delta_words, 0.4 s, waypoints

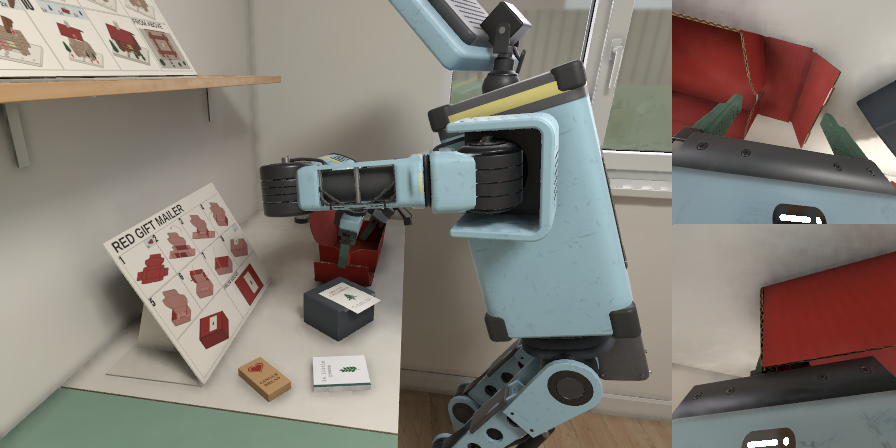R 103 510 1324, -52 84 13, -22 1 -98, 14. L 37 447 1041, -12 98 16, -22 13 -97, 110. Base. Camera 535, 1 34 94, 100 -2 0

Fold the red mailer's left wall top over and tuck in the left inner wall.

R left 1 down 12 away 1 tipleft 1 close 2 L right 3 down 63 away 23 tipaway 0 B500500500
